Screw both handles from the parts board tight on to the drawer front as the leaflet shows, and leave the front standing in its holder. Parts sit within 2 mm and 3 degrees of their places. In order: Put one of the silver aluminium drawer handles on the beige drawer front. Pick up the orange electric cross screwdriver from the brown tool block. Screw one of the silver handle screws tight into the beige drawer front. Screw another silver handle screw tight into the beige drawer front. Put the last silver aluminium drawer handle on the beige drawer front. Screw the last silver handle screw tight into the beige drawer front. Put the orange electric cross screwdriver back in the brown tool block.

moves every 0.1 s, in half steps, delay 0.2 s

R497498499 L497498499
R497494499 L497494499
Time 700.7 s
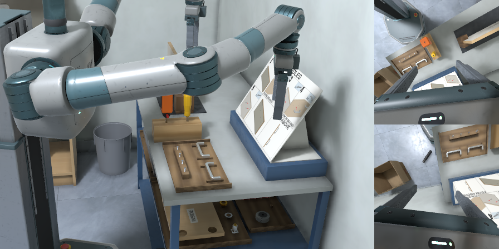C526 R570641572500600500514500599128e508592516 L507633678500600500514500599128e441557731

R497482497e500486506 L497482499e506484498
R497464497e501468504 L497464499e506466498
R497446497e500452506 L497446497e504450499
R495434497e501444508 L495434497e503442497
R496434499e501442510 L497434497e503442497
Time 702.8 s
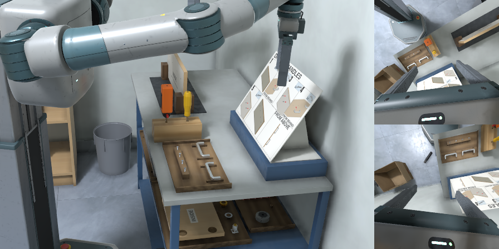C526 R570616571499600500514500599128e508567516 L507607678500600500514500599128e441532731

R465556451534516527495 L489520516486488477500
R462562441540520531500 L489520516484486478500e458620564
R462560441542520531500 L492518513485488480500
R464556442542522531493 L493518511486490483497e468602542
R460556437542524532500 L494520506487490485500e460566526
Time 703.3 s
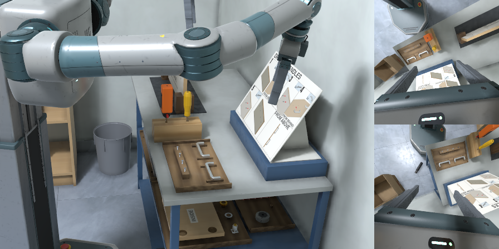C526 R564627562483596524527481594116e507581498 L506611682515598490506509599128e431552743

R456554430545526534500 L493520504485490486500e442522510
R451554421549530534494 L494524500479488488500e432502503
R446552412554534535500 L495532497471486488500
R441550404556538536492 L501542489461486492500
R439546398558542536500 L508552479454484496500
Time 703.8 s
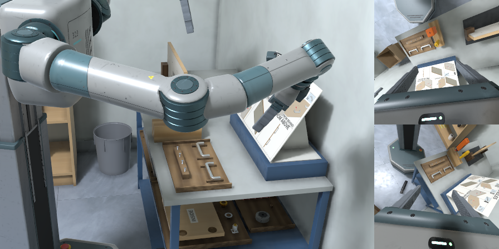C526 R555639547471575559552461576103e497602474 L505617682526594478500523597125e418559746

R438540396558544536492 L515558463449486504497
R438532394557546534500 L521562449447488511500
R437524397557548534490 L525564435445492518500
R438516400555552533500e343576406 L529568421447494524500
R438510409554554531491 L531570410450496527500
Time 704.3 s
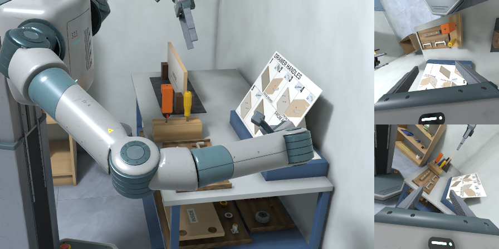C526 R543648525482536591582454534077e471626449 L509629674526581447489557582122e415566748

R444502419552556529500 L535574402457498529500
R450496437552556529496 L533576396465498528500
R459488452550556530500 L533578395475500525500
R469484470549556532500 L532580393484500522500
R479482486547558533500 L528582394495500516500
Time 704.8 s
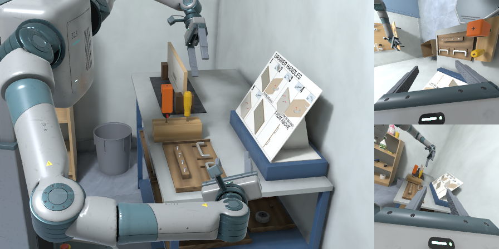C526 R532649509518499598594472482064e435637433 L517645654512565425474575560122e437586749

R488482496545558536500 L525584395506500511500
R495484497545556540500e393518495 L520582401516500505500
R499488492543556543500e403524505 L516578408525500500500
R500498481542554545500 L512574416532498496500e596566445
R500510466539554548500 L511570425537498490500e596558439
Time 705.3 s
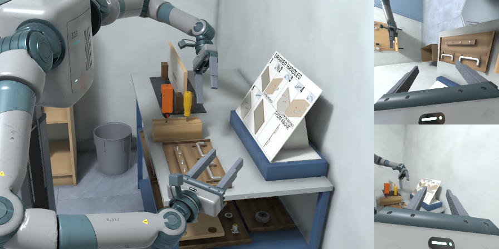C526 R530645507560481577580510440064e410640430 L522664632506569428468570564122e459608741

R497520453537552549500 L507566430542498486500e598554432
R495522453531544543500 L505554446537498486500
R495516466519528527500 L506530467524498490500
R497506484
hold
